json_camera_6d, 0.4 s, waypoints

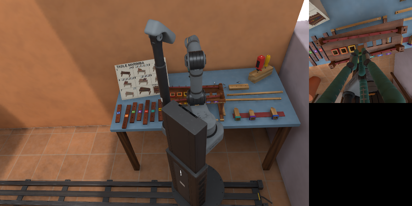R 266 -159 1519, 15 67 73, 89 -41 20, 13. Base. Camera 1329, -15 -67 -73
{"arm": {"position": [0.266, -0.159, 1.519], "rotation": [-0.436, -0.621, 0.651, 0.888, -0.414, 0.200], "gripper": 0.013}, "base": [0.000, 0.000, 0.000]}

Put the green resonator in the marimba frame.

{"arm": {"position": [0.274, -0.118, 1.563], "rotation": [-0.436, -0.622, 0.650, 0.888, -0.415, 0.200], "gripper": 0.000}, "base": [0.000, 0.000, 0.000]}
